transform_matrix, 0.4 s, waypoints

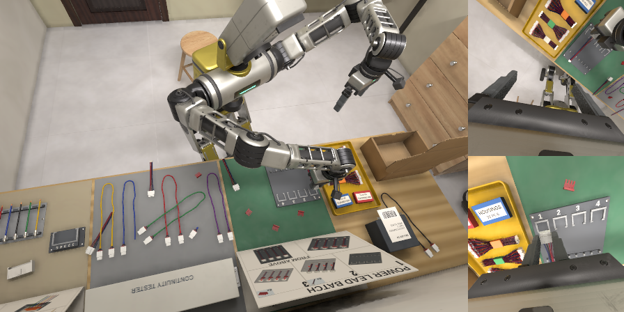R 502 50 72, -1 0 -100, -42 -91 0, 23. L 367 226 305, 0 0 -100, 0 -100 0, 110. Base. Camera 543 -455 914, -33 34 -88, 61 79 8
right matrix: 0.909 -0.417 -0.011 0.502 -0.417 -0.909 0.001 0.050 -0.010 0.004 -1.000 0.072; gripper: 0.023
left matrix: 1.000 0.000 0.001 0.367 0.000 -1.000 0.000 0.226 0.001 0.000 -1.000 0.305; gripper: 0.110
base: 0.000 0.000 0.000

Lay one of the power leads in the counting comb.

right matrix: 0.905 -0.425 0.004 0.508 -0.425 -0.905 0.000 0.054 0.003 -0.001 -1.000 0.045; gripper: 0.000
left matrix: 1.000 0.001 0.001 0.367 0.001 -1.000 0.000 0.226 0.001 0.000 -1.000 0.305
base: 0.000 0.000 0.001
